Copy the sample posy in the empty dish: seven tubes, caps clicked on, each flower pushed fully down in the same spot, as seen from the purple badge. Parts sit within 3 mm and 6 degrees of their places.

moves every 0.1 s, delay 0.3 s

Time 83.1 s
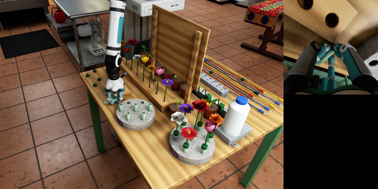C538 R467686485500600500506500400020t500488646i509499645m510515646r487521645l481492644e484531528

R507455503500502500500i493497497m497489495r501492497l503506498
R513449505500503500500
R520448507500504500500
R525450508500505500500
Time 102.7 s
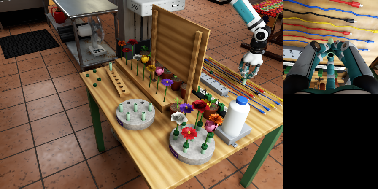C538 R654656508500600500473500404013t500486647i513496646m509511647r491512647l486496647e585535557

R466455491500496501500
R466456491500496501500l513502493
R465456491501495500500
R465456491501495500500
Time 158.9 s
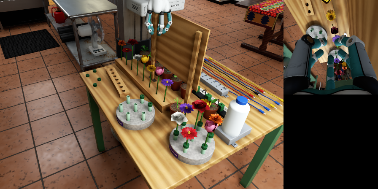C538 R523583494499600499576500435039t500472646i527492647m516522647r484522647l474491647e517469584

R529468534
R535479537
R538492539
R538502540
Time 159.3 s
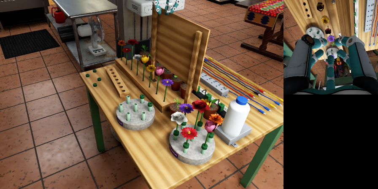C538 R532565505499600499576500435039t500472646i527492647m516522647r483522647l474491647e516466601

R537513539
R535521538
R532528536
R529532535
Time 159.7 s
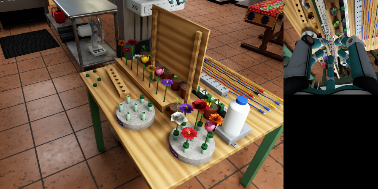C538 R548563522499600499576500435039t500472646i527492647m516522647r483522647l474491647e513465611

R527536534
R525539533
R525540533
R524539533
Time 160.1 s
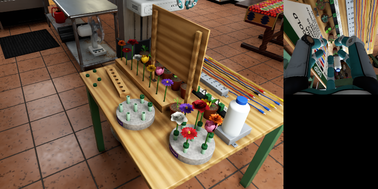C538 R562575537499600500576501435039t500472646i527492647m516522647r483522647l474491647e512465612

R524539533
R524540533
R524540534
R523539534
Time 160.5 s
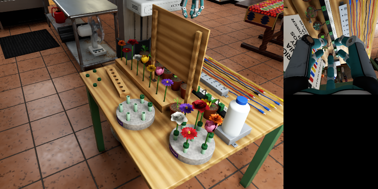C538 R571590550499600500576501435039t500472646i527492647m516522647r483522647l474491647e515465607

R523539534
R523539534
R522539535
R522539535
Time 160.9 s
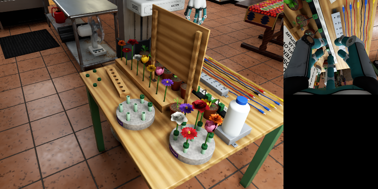C538 R583608566499600500576501435039t500472646i527492647m516522647r483522647l474491647e531467599

R522539535
R522539535
R522539535
R522539536
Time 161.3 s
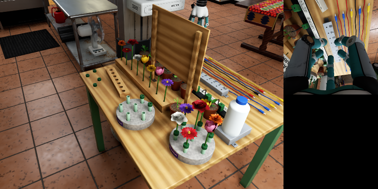C538 R593625580499600500576501435039t500472646i527492647m516522647r483522647l474491647e550474596

R522539536
R522540536
R521540536
R521540536
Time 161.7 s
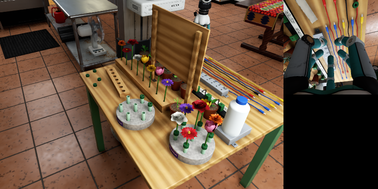C538 R602639593499600500576501435039t500472646i527492647m516522647r483522647l474491647e565482599

R521540535
R520540535
R518542531
R514542526
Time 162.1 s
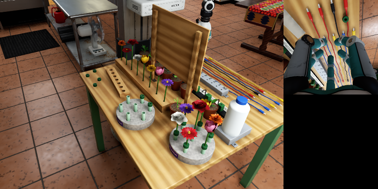C538 R612658610499600500576501435039t500472646i527492647m516522647r483522647l474491647e585500611

R508536516
R503526508
R501513502
R500504500
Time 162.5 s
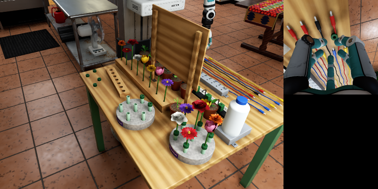C538 R619674621499600500576501435039t500472646i527492647m516522647r483522647l474491647e592513618

hold
hold
hold
hold
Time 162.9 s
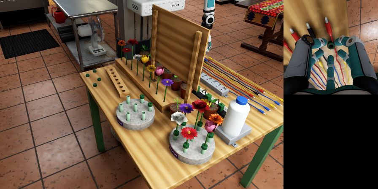C538 R621681623500600500576500435039t500472646i527492647m516522647r483522647l474491647e595519620

R498499499
hold
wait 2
R500506499
R501512499
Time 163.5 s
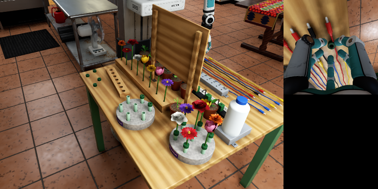C538 R620681623500600500576500435039t500472646i527492647m516522647r483522647l474491647e595519619

R500514499
R499512500
R499507500
hold
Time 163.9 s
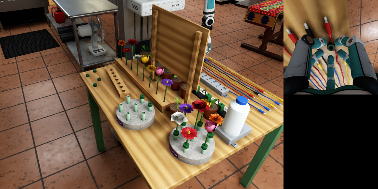C538 R621685623499600500576501435039t500472646i527492647m516522647r483522647l474491647e597523619

hold
Rt500501500i498500500m499498500r501499500l502501500
Rt500505500i495501500m497496500r503496500l505502500
Rm497495500l505502500
Rt500505500i495502500m497495500r503496500l506502500
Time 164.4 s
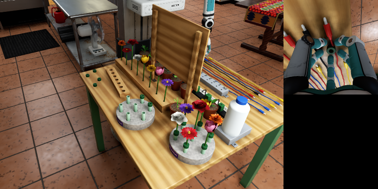C538 R621687623500600500576500435039t500472646i527492647m516522647r483522647l474491647e598525619

Rt500505500i495502500m497495500r503496500l506502500
Rt500505500i495502500m496495500r503496500l506502500
Rt500505500i495502500m496495500r503496500l506502500
Rt500505500i494502500m498497500r503496500l506502500
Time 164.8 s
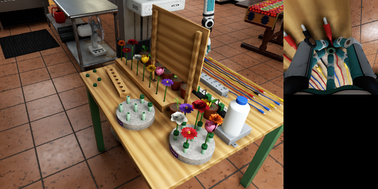C538 R621687623500600500576500435027t500478646i521493647m512517647r487518647l480493647e598525619

Rt500499500i499500500m499499499r503496500l501501499
Rt500502499i497501498m497496498r501499499l504501498
Rt500506497i491503495m494491495r504495496l509503495
Rt500510496i487504493m491488493r507491494l514504493
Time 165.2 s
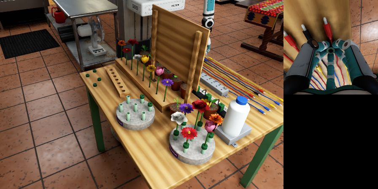C538 R621687623500600500576500435021t500481647i518494648m511515648r490514648l483494648e598525619

Rt500511494i484505491m490486490r508488492l517505490
Rm490486491l517505491
Rr508489493
Rl516505491
Rm491486491
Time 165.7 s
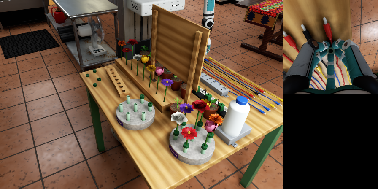C538 R621687623500600500576500435018t500482647i517494647m510514647r490513646l484495647e598525619

R499497500
R499486499
R498473497
R493461490
